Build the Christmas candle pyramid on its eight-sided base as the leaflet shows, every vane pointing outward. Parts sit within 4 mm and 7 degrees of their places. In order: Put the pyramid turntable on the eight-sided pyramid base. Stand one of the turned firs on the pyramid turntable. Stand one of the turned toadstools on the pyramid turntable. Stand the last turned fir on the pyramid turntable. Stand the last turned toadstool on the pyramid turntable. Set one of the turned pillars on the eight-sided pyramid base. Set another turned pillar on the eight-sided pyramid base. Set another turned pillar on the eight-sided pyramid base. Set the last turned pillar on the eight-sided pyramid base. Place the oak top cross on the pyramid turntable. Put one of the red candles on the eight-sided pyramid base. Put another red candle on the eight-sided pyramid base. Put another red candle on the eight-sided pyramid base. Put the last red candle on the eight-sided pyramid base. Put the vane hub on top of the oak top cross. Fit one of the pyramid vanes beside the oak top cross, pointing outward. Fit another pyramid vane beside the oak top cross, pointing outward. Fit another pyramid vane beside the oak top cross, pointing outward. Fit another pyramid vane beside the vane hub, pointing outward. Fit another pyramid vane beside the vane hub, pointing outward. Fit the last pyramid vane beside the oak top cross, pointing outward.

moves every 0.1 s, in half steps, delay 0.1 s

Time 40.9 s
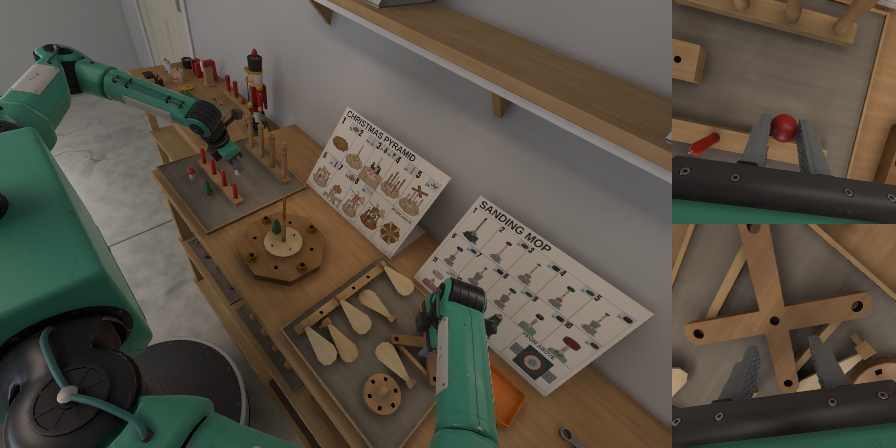C548 R581683317500600500495500400052e548610232 L447670445526593527573500431027e342610450

L551468407500490500500
L551474405500492500500
L552476403500494500500e616496505
L551476405500494500500e620490497
L551474405500494498500e621494489
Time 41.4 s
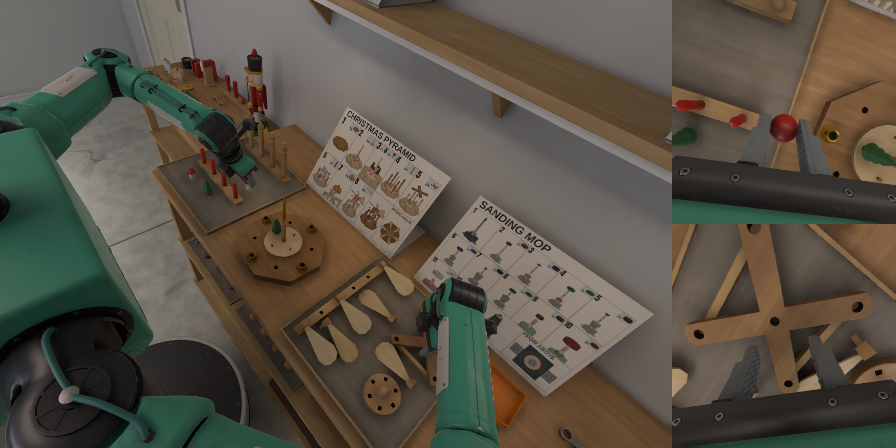C548 R581683318500600500495500400052e548610232 L462662420523593530579500438027e370609453

L551476405500492500500e625494481
L551478405500492500500
L549482407500494500500
L545500412500494498500
L538526422500494498500
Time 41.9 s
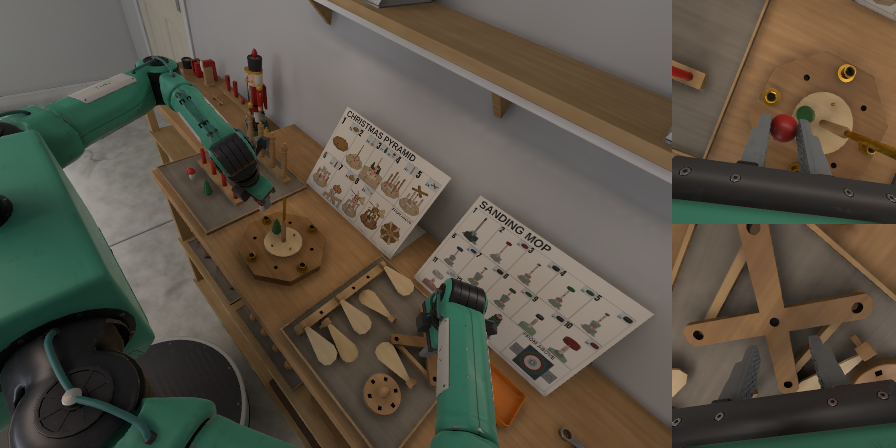C548 R581683317500600500495500400052e548611232 L476656394521592531583500444027e403607447

L527552445
L516566467500498500500e535536478
L505562484e515530489
L500546494
L498524500
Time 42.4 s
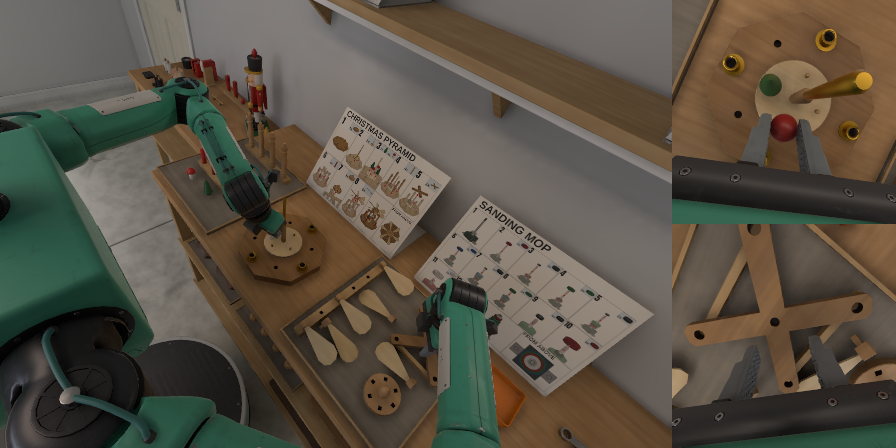C548 R581683318500600500495500400052e548610232 L483669381520592533585500447027e419615439

hold
hold
hold
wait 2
L496498502
hold
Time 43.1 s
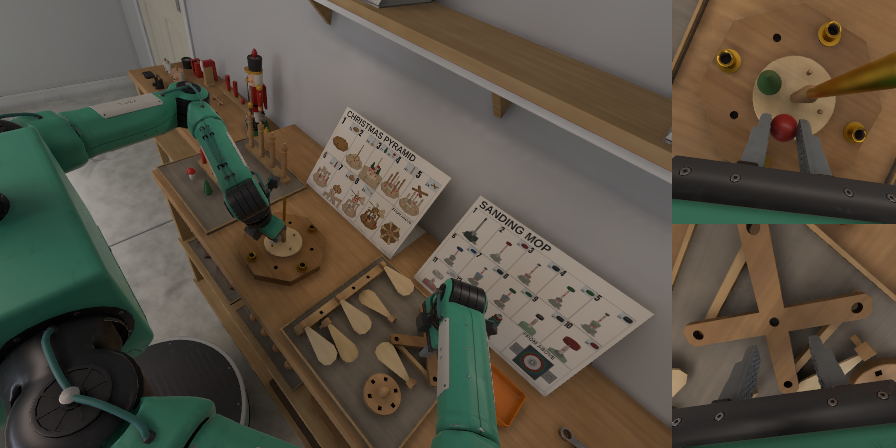C548 R581683317500600500495500400052e548610232 L484672381521592532584500446027e419617439

hold
hold
L498504500498500500500
L498510498
L496514500
L496514500
